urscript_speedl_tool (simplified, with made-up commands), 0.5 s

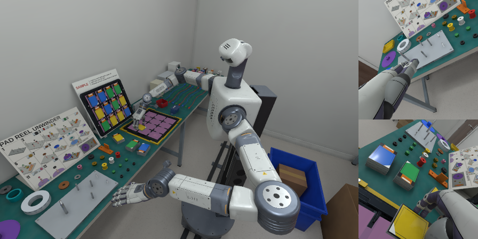R -250 792 1065, -3 100 0, -50 -1 -87, 55, tips 15 12 125, 24 82 126, 6 82 125, -10 41 60, -22 40 54. L -119 682 396, 0 100 0, 97 0 -24, 29, tips 56 -104 74, 27 -144 97, 4 -153 102, -18 -145 97, -40 -124 84. Base. Camera 854, 4 55 83, 100 -6 0

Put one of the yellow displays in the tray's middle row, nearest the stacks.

right: speedl(in_tool([0.024, -0.043, 0.051, 0.00, 0.01, -0.08]), a=5)
right: rq_move(149)
right: set_thumb([0.000, 0.000, 0.000])
right: set_index([0.000, 0.000, 0.000])
right: set_middle([0.000, 0.000, 0.000])
right: set_ring([0.000, 0.000, 0.000])
right: set_little([0.000, 0.000, 0.000])
left: speedl(in_tool([0.000, 0.000, 0.000, 0.00, 0.00, 0.00]), a=5)
left: rq_move(179)
left: set_thumb([0.000, 0.000, 0.000])
left: set_index([0.000, 0.000, 0.000])
left: set_middle([0.000, 0.000, 0.000])
left: set_ring([0.000, 0.000, 0.000])
left: set_little([0.000, 0.000, 0.000])
set_base([0.000, 0.000, 0.000])
